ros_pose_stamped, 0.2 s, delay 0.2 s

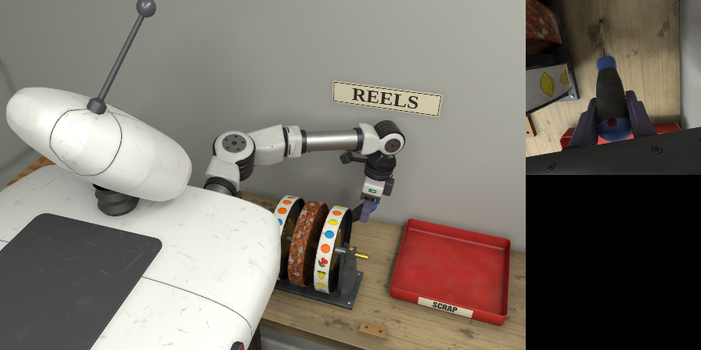R 763 -235 122, -11 15 -98, 99 4 -10, 32. Base. Camera -238 -374 1009, 74 30 -60, 34 -94 -6
pose: {position: {x: 0.7627, y: -0.2351, z: 0.1223}, orientation: {x: -0.693, y: -0.715, z: -0.016, w: 0.091}}
gripper: {position: 0.0319}
base: {forward: 0.0000, left: 0.0000, turn_left: 0.000}

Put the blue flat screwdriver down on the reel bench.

pose: {position: {x: 0.7601, y: -0.2740, z: 0.0664}, orientation: {x: -0.690, y: -0.719, z: 0.035, w: 0.077}}
gripper: {position: 0.0256}
base: {forward: -0.0001, left: 0.0002, turn_left: 0.000}
